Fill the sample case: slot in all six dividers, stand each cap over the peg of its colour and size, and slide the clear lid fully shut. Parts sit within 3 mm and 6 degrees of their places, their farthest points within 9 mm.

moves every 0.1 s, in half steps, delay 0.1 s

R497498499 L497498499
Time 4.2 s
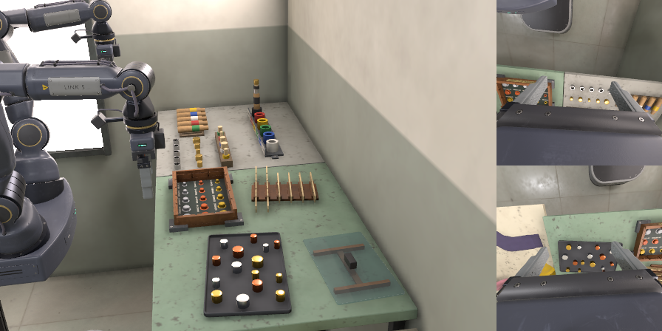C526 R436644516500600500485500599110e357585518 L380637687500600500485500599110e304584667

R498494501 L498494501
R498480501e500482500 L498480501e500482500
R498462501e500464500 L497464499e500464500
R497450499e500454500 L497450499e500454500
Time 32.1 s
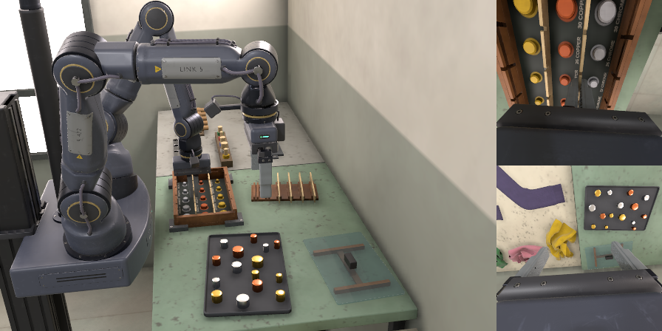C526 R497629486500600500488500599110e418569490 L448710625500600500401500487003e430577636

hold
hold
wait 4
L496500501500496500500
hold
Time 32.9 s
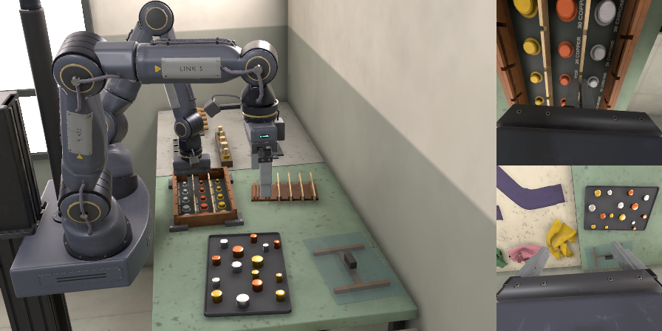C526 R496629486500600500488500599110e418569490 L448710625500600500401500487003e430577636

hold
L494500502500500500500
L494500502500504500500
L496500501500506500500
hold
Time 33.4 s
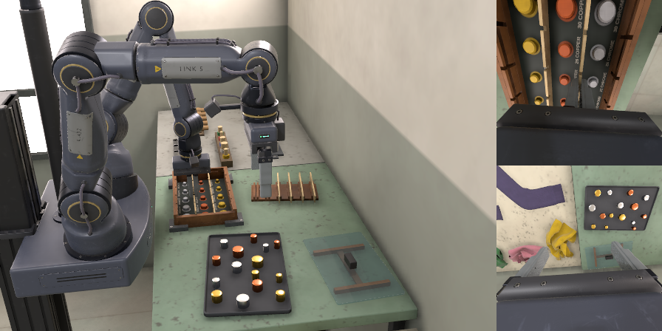C526 R496629485500600500488500599110e418569490 L448710625500600500401500488003e430576636

L498500501
L503500501
L504500500
hold
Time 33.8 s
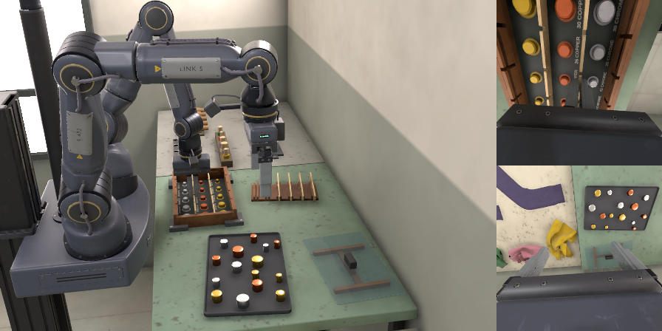C526 R496629486500600500488500599110e418569490 L448710625500600500401500489003e430577636

L503500501500498500500
L503500501499496498500
L503500501501494497500
hold
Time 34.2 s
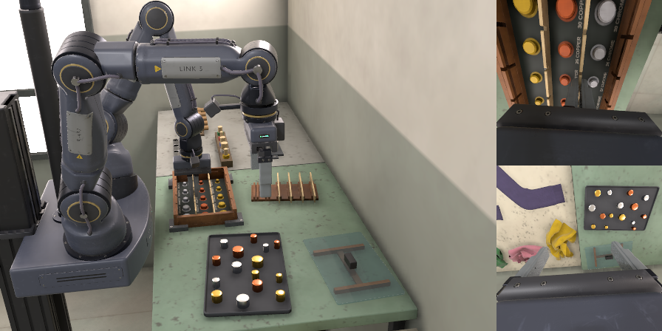C526 R496629486500600500488500599110e418569490 L448711625500600500401500487003e430577636

L500500500500498500500
L499500498500500500500
L499500496500502500500
hold
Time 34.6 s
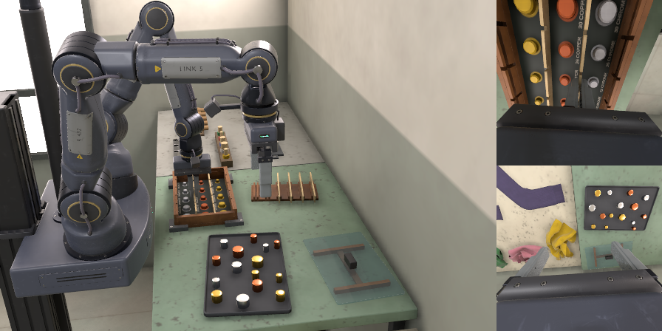C526 R496629486500600500488500599110e418569490 L448711625500600500401500487003e430577636

L497500499
L497500503
L496500506
hold
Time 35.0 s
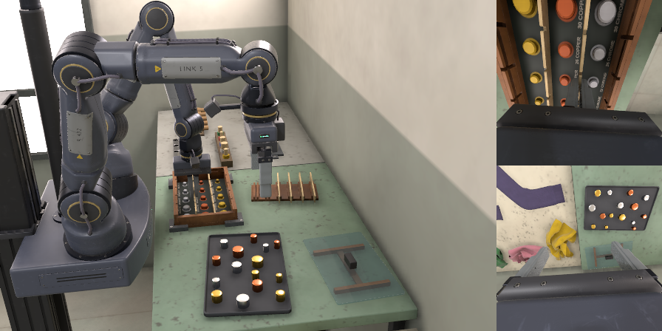C526 R496629485500600500488500599110e418569490 L448711625500600500401500488003e430577636

hold
L498502501
L499504498
L499508498
L499512498
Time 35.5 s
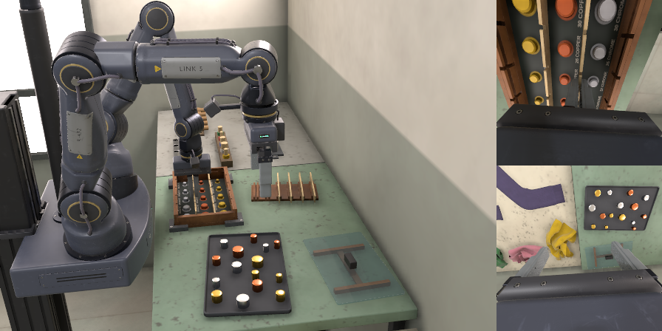C526 R496629486500600500488500599110e418569490 L448711625499600501401499488003e431577635

L497514499
L498508501
L498500501
L498496501
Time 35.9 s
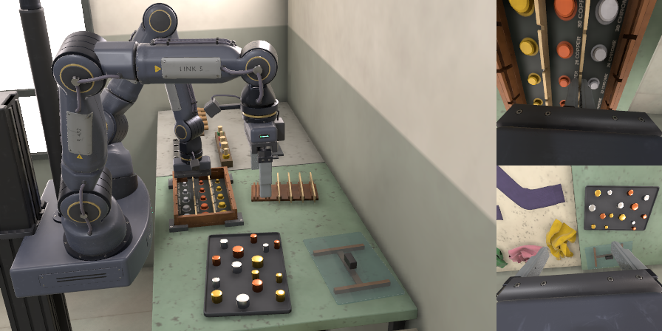C526 R496629486500600500488500599110e418569490 L448712625500600501401500488003e433578634

hold
hold
hold
hold
hold
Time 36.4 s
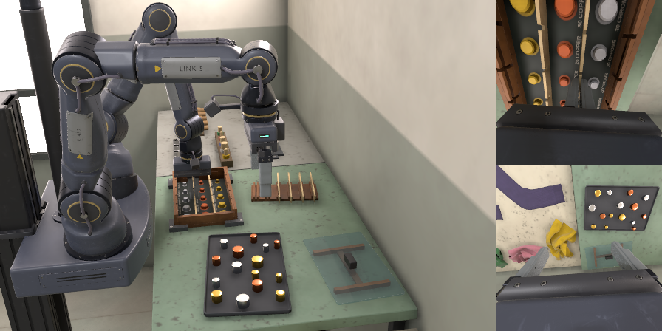C526 R496629486500600500488500599110e418569490 L448712625499600500401500488003e432578635

L497498499499500498513
hold
hold
hold
hold
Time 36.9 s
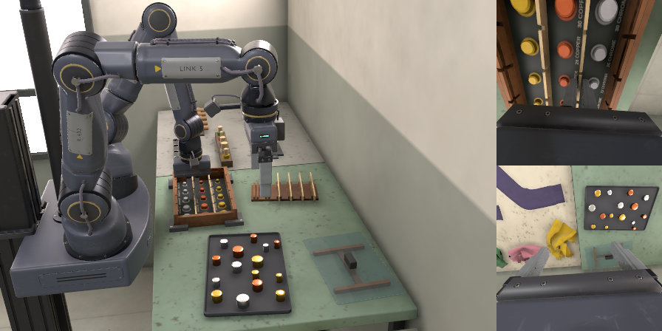C526 R496629486500600500488500599110e418569490 L448712625500600500401500488016e432577635

hold
L498492501
L498478501
L498460501
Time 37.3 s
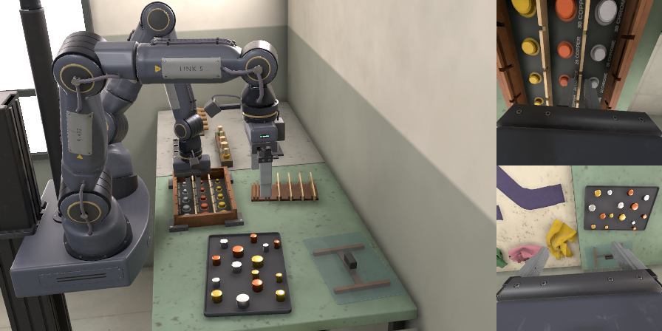C526 R496629486500600500488500599110e418569490 L448710625500600500401500487016e429576636

L498438501
L505430502
L519440503
L543458507501504502500
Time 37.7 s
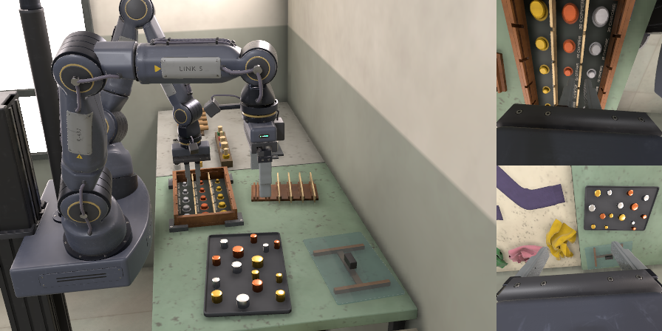C526 R496629486500600500488500599110e418569490 L450697625501600500401501488016e414571641

L575474511501506502500
L596488516500506500500
L604498519500506500500e561528508
L604502519500508500500
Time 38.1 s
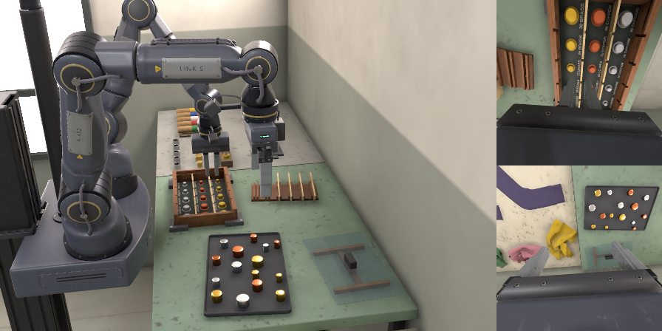C526 R497629486500600500488500599110e418569490 L466694627500600500400500491016e419573642

L606504519499508498500
L605504517499508498500
L605504517499508498500
L608508518501508497500
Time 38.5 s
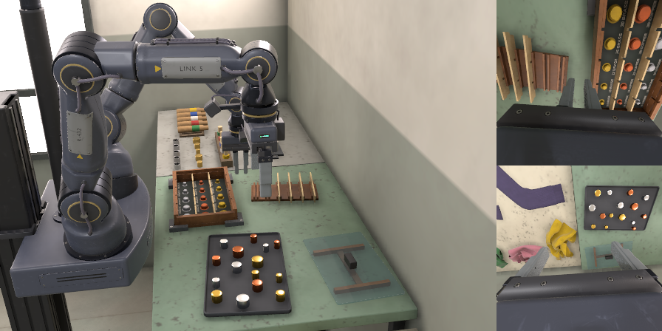C526 R496629486500600500488500599110e418569490 L491695631499600500400499498016e436582643

L604516519502506499500
L592524515500506500500
L576534513
L551536510501504497500e543550505
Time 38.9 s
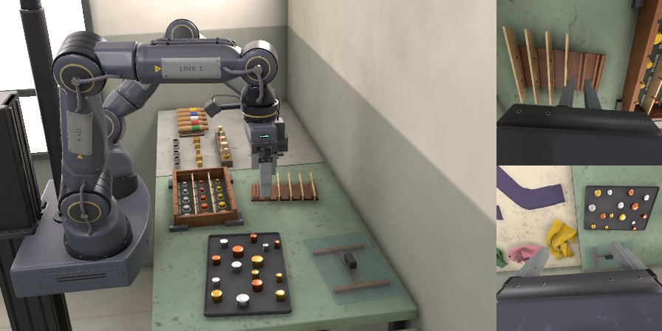C526 R496629486500600500488500599110e418569490 L511700635499600500400499502016e449594642

L526530505501502497500
L508520503
L502510499
hold
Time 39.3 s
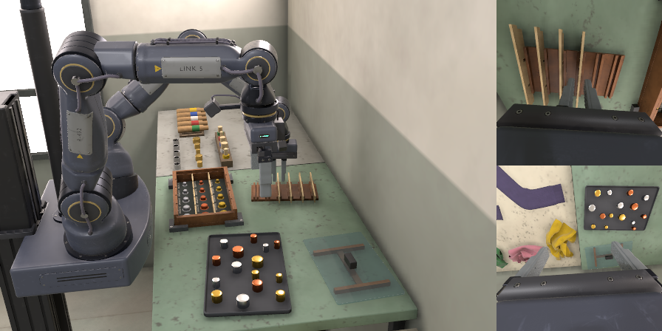C526 R496629486500600500488500599110e418569490 L515705635500600500400500503016e453599643

hold
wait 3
L496496500
hold
hold
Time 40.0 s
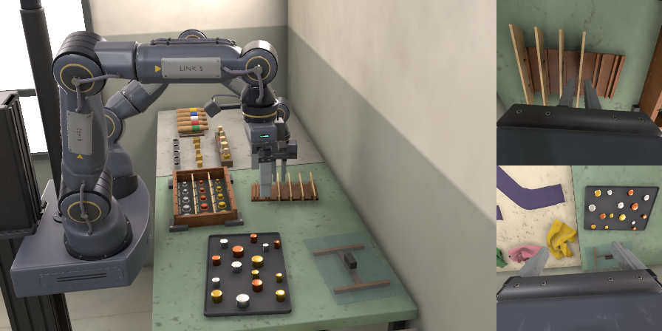C526 R496629486500600500488500599110e418569490 L515705635500600500400500503016e452599643

L498500501
hold
L498500501
L498510501
L497524503
L497532503
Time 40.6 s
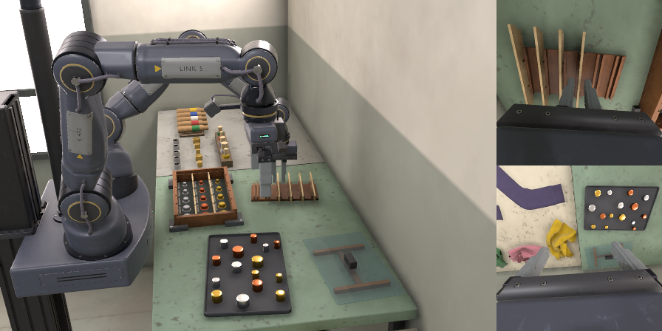C526 R496629486500600500488500599110e418569490 L515706635500600500400500503016e453599643

L497530503
L498518501
hold
hold
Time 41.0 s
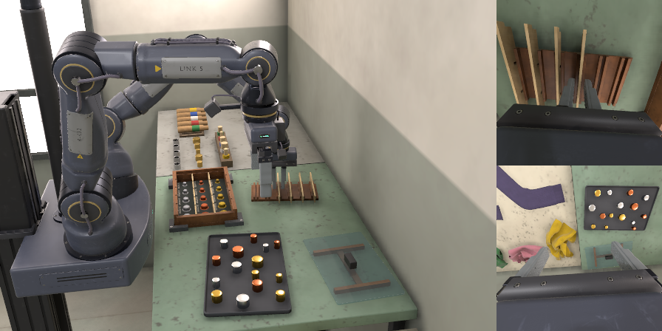C526 R496629486500600500488500599110e418569490 L514712636500600500400500503016e455602643

hold
L498498501500500500484
hold
hold
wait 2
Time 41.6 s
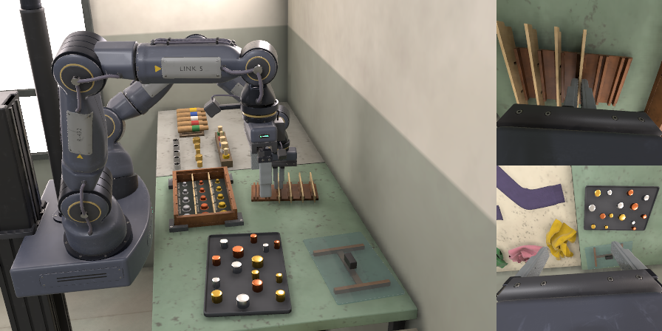C526 R496629486500600500488500599110e418569490 L514712636500600500400500503004e455602643

hold
L498492501
L498478501
L497456499
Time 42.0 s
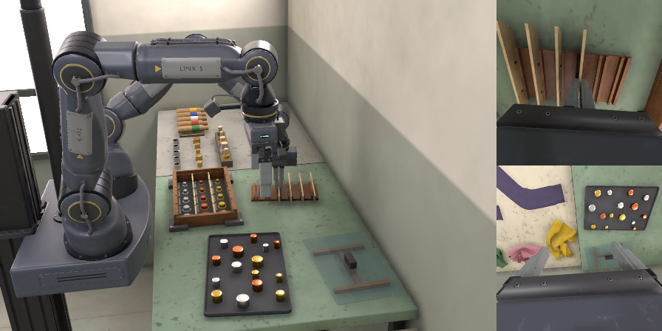C526 R496629486500600500488500599110e418569490 L514710636500600500400500503003e454601643

L497434499
L492428497500506500500
L481438490500514500500
L466460483500522500500
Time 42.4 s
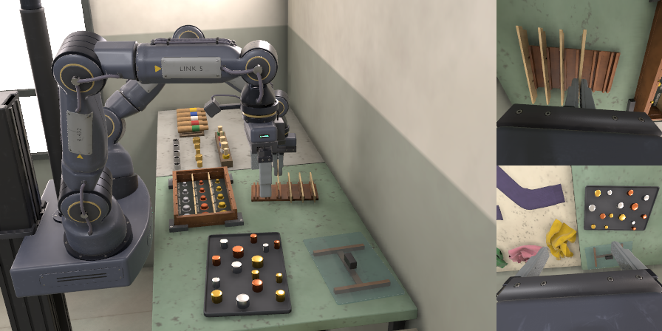C526 R496629486500600500488500599110e418569490 L514698635500600500400500506003e450596643

L454478477500530500500
L449492473500536500500
L446498472498538501500
L444498473498538501500
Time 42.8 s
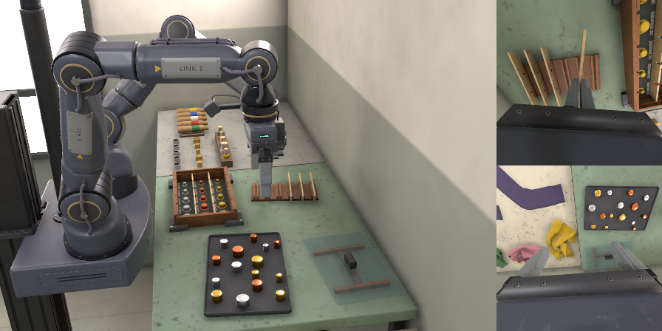C526 R496629486500600500488500599110e418569490 L504694630500600500404500528003e443589643

L444498473500538500500
L444500473500538500500
L446500472500538500500e478486509
L444500473500538500500
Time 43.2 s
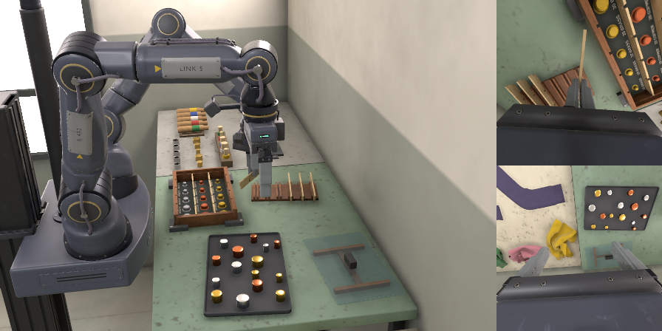C526 R496629486500600500488500599110e418569490 L493694624500600500415500553003e438584644

L444498473500538500500
L443498471500538500500
L445500470501538502500
L443500471501540502500
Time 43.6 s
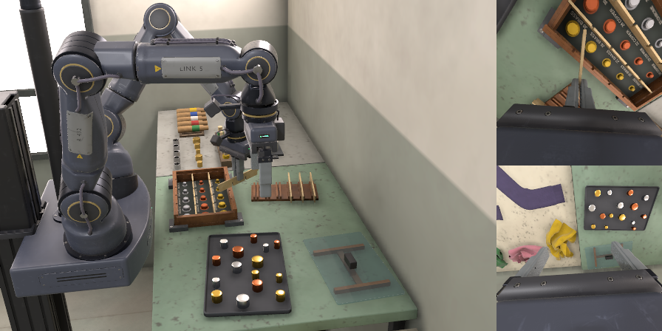C526 R496629486500600500488500599110e418569490 L482694618501600500433500575003e433581645

L444500473498538501500
L444498473498538501500
L444500473500538500500
L446500472500538500500
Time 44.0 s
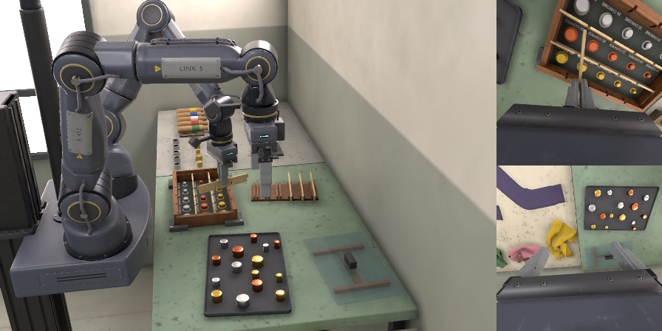C526 R496629486500600500488500599110e418569490 L469695612500600500460500592003e428578644

L449500473500536500500
L452506476500532500500
L460516479500528500500
L471524486498520501500
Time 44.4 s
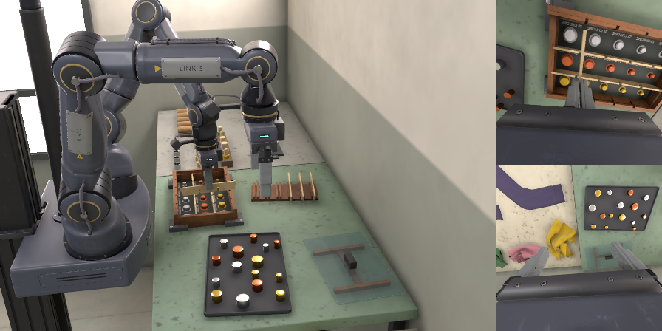C526 R496629486500600500488500599110e418569490 L459696606500600500483500599003e426576643

L483528494498510501500
L491524499
hold
L497502499500500500500
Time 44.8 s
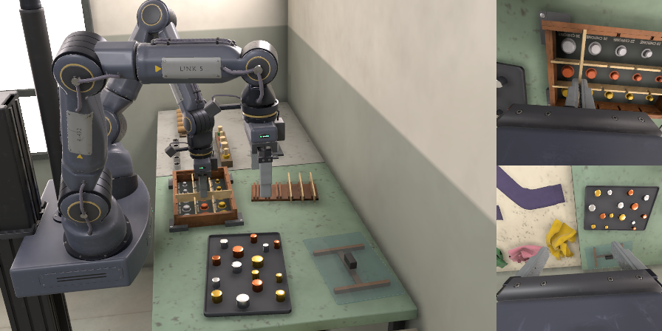C526 R496629486500600500488500599110e418569490 L457701605500600499488501599003e430578641

L498498501
hold
L498500501
L498504501502500499500
L498508501
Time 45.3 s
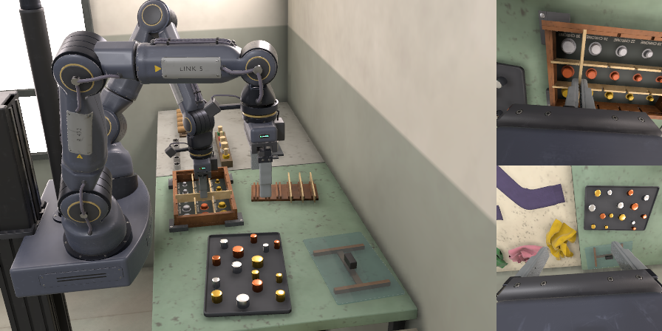C526 R496629486500600500488500599110e418569490 L457701605500600500488500599003e430578641

L498510501e510508503
L498508501e509508505
L499508503
L498510501
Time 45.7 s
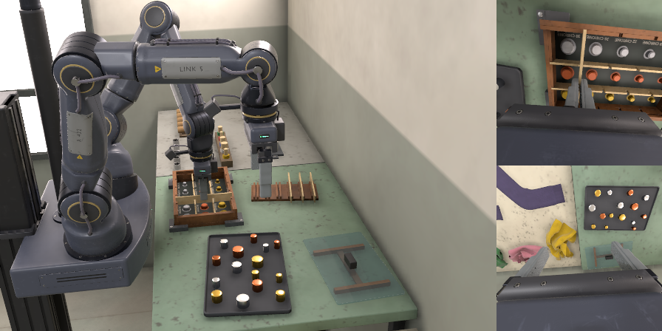C526 R496629486500600500488500599110e418569490 L457703605500600500488500599003e432579641

L498512501
L499510503
L497506503500498500500
L498502505
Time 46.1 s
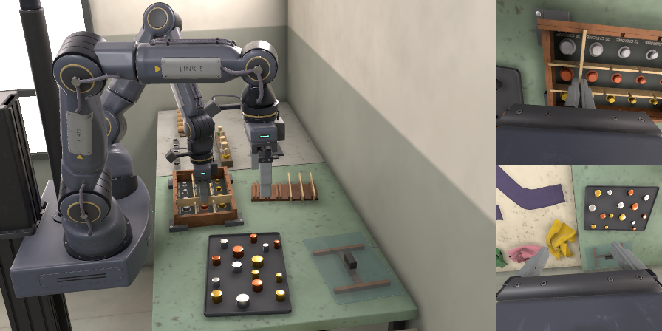C526 R496629486500600500488500599110e418569490 L457705606500600500488500599003e433580641

L497502503500502500500
L498502501500506500500
L499500496
L500500496499500498500
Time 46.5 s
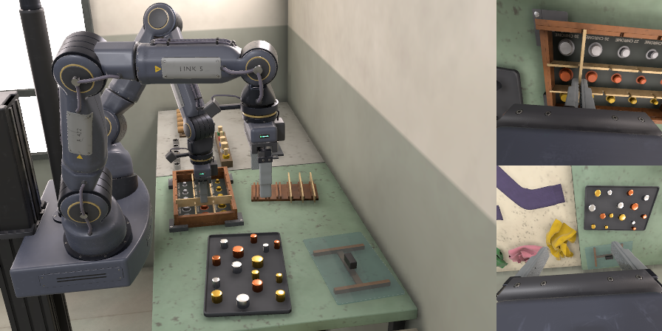C526 R496629486500600500488500599110e418569490 L457705606500600500489500599003e434580641

L500500496499496498500
L499502498499496498500
hold
L498504501500500500500
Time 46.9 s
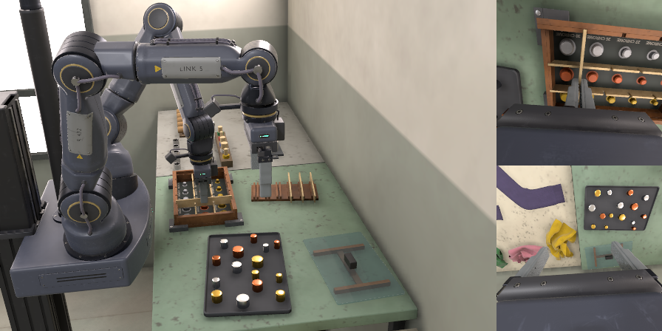C526 R496629486500600500488500599110e418569490 L457705605500600500487500599003e434580640

L498508501
L498512501
L498514501
L498512501
L498510501
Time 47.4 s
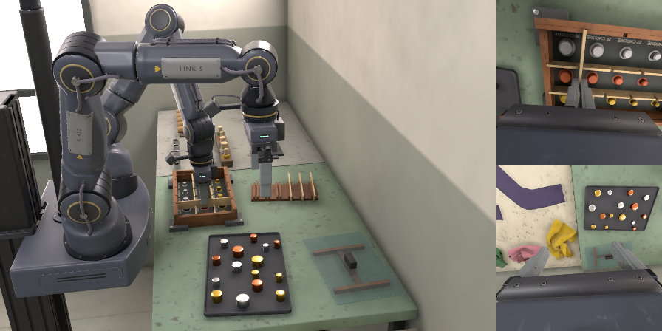C526 R496629486500600500488500599110e418569490 L457707606500600501487499599003e436581639

L498512501
L498512501
L498512501
L498512501
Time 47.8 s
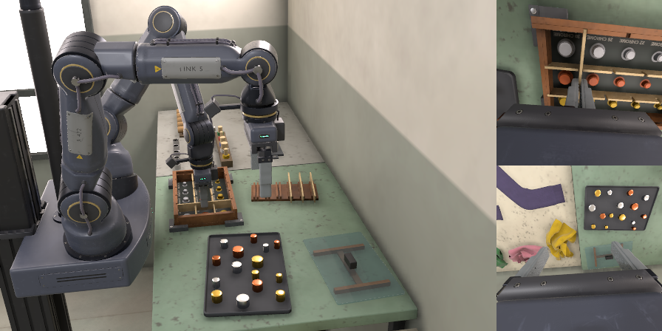C526 R496629486500600500488500599110e418569490 L457709606500600501487499599003e437582638

L498512501
L498512501
hold
L498500501
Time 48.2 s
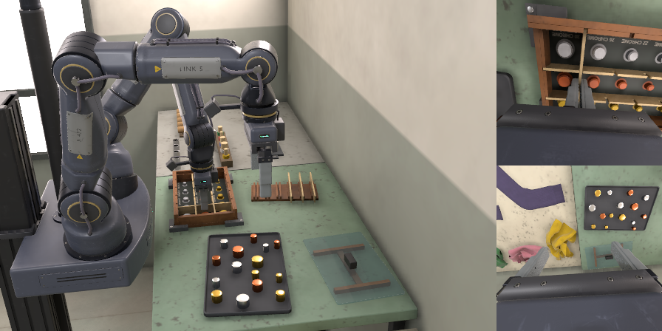C526 R496629486500600500488500599110e418569490 L457711606500600501488499599003e439583637

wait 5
L498500501500500500513
hold
hold
hold
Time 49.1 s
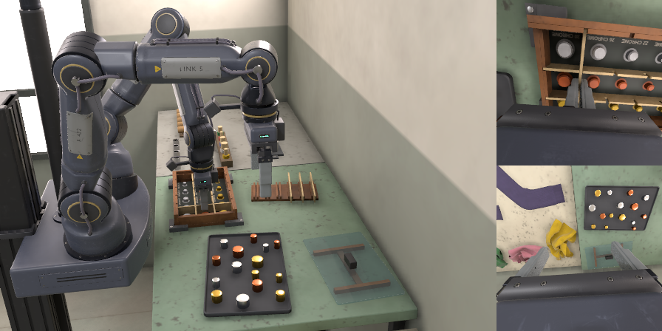C526 R496629486500600500488500599110e418569490 L457711606500600501488499599011e439583637

L500498500
L497486499
L498470501
L498448501
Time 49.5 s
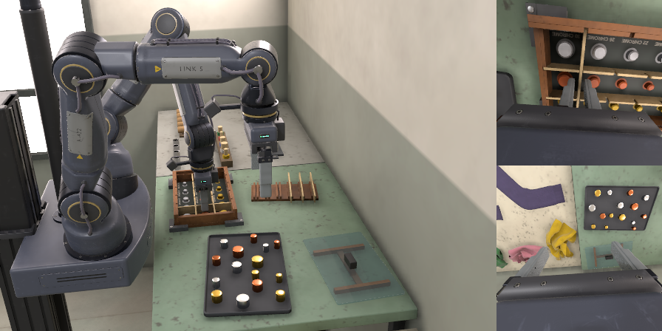C526 R496629486500600500488500599110e418569490 L457710605500600501487499599016e439583637

L498430501
L509432505498494501500
L521448511498486501500
L540472519500476500500
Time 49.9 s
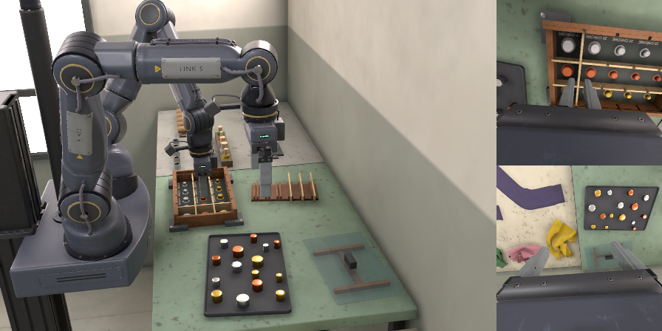C526 R496629486500600500488500599110e418569490 L458698606500600500486500599016e427577642

L553484524500468500500
L558496527500464500500
L558500529500462500500
L561502530500460500500
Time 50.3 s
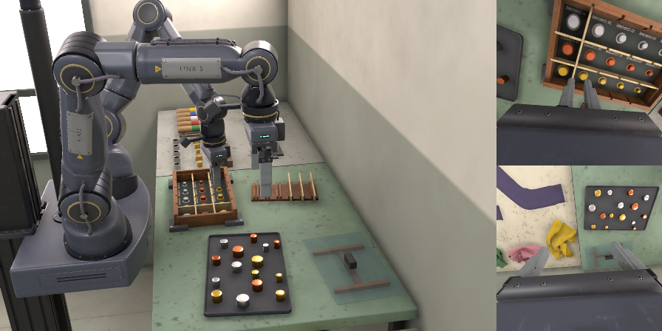C526 R496629486500600500488500599110e418569490 L468694610500600500466500594016e427577644

L561502530502460499500
L560502528501462497500
L560500528499462498500
L560500528500462500500e530524505
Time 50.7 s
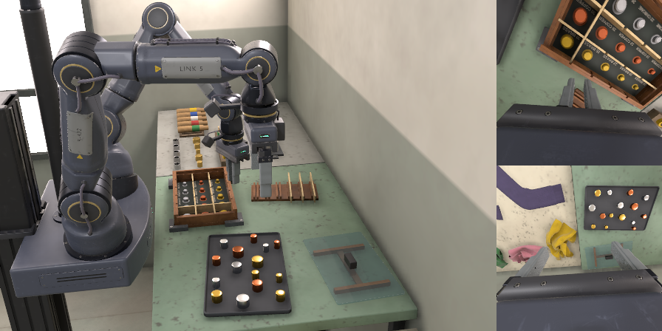C526 R496629486500600500488500599110e418569490 L481694616500600500441500581016e433581644

L558502529500462500500
L558502529502462499500
L561502530501462497500
L562500527499462498500
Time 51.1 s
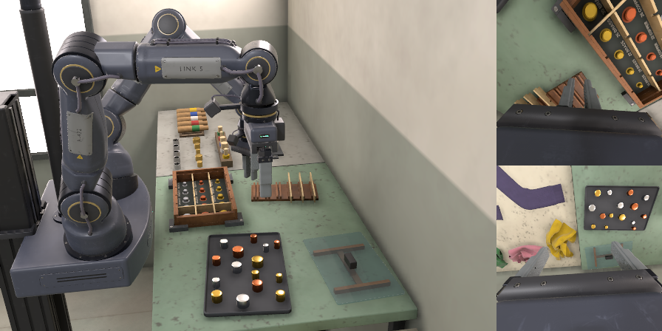C526 R496629486500600500488500599110e418569490 L494695622499600500421499561016e439585644

L561502530500462500500
L560502528500462500500
L560504528499462498500
L560508528501462497500
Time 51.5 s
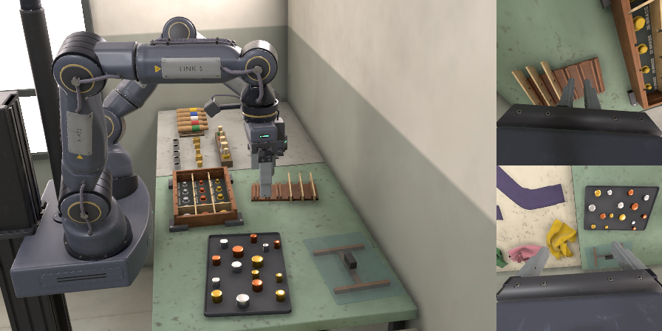C526 R496629486500600500488500599110e418569490 L507696628499600500407499537016e446591643

L558514529502462499500
L552524523500468500500
L542534520500474500500
L525536514499482498500
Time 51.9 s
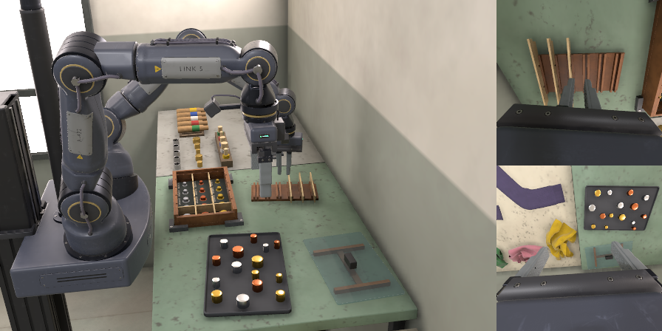C526 R496629486500600500488500599110e418569490 L520699633499600500401499512016e453599641

L511530506
L501518504
L498508501502500499500
L498500501
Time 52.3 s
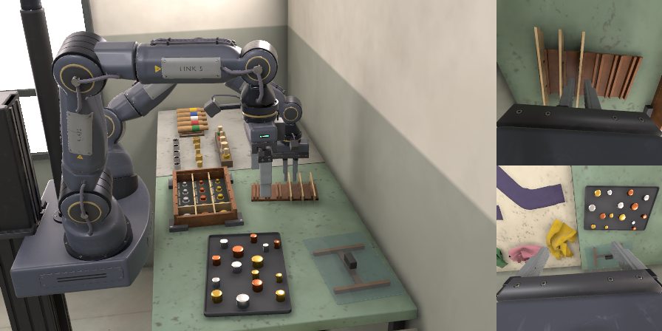C526 R496629486500600500488500599110e418569490 L524705635500600500400500503016e457605640

L497498499500500500500
hold
L498510501
L498522501
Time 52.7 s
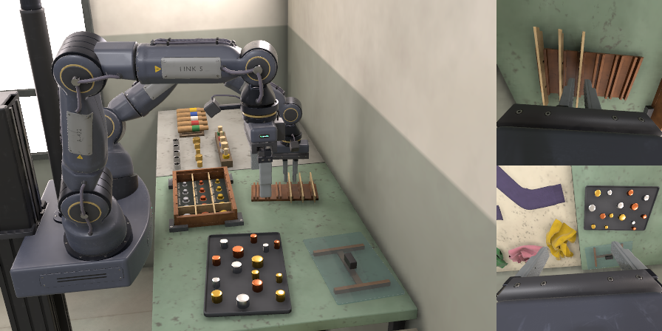C526 R496629486500600500488500599110e418569490 L523705635500600500400500503016e458605640

L498528501
L498528501
L498518501
hold
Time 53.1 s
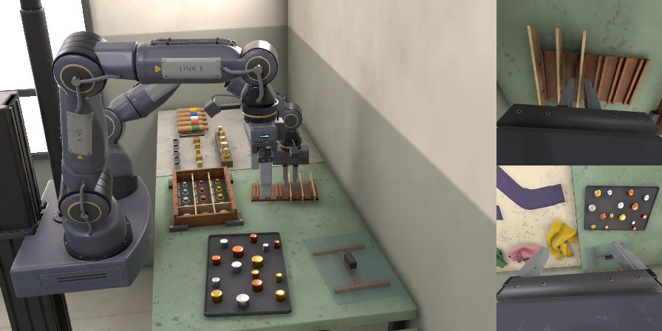C526 R496629486500600500488500599110e418569490 L524711635500600500400500503016e459607640

hold
L498498501500500500484
hold
hold
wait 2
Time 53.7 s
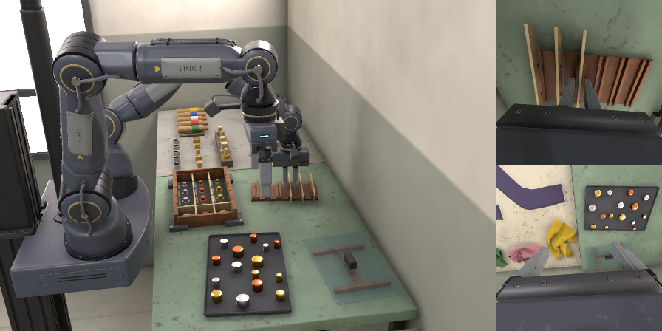C526 R496629486500600500488500599110e418569490 L524712635500600500400500503004e459608640

hold
hold
L497486499
L497470499e490488508
L498446501
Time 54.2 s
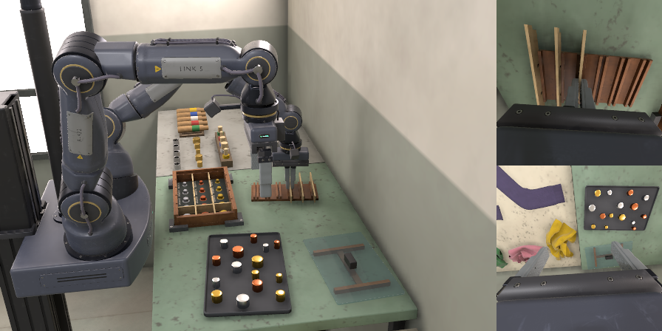C526 R496629486500600500488500599110e418569490 L524710635500600500400500503003e458607641

L496430501
L484430502500508500500
L467446504500518500500
L452470508500526500500
